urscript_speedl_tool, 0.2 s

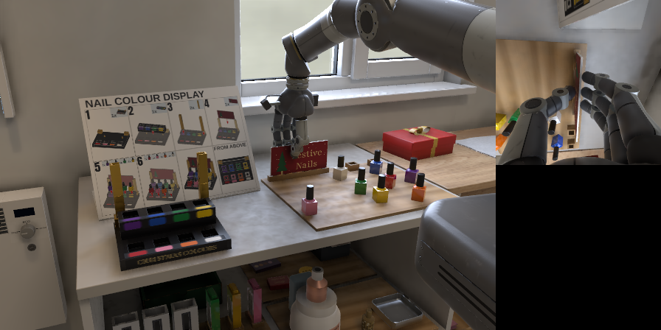R 121 363 1128, -4 100 8, -35 -9 93, 8, tips 0 -17 176, 30 14 178, 0 14 178, -30 15 178. Camera 1260, 0 34 94, 100 1 0

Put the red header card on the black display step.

speedl(in_tool([0.000, 0.000, 0.000, 0.00, 0.00, 0.00]), a=5)
rq_move(255)
set_thumb([0.000, 0.013, 0.000])
set_index([0.000, -0.013, 0.000])
set_middle([0.000, -0.013, 0.000])
set_ring([0.000, -0.013, 0.000])
